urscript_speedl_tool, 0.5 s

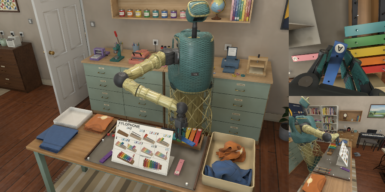R 209 1112 1415, -1 100 -1, 72 1 69, 32. Base. Camera 1266, -2 48 88, 100 5 0

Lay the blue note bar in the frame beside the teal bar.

speedl(in_tool([0.178, 0.108, 0.014, 0.00, 0.00, 1.44]), a=5)
rq_move(203)
set_base([0.000, 0.000, 0.000])
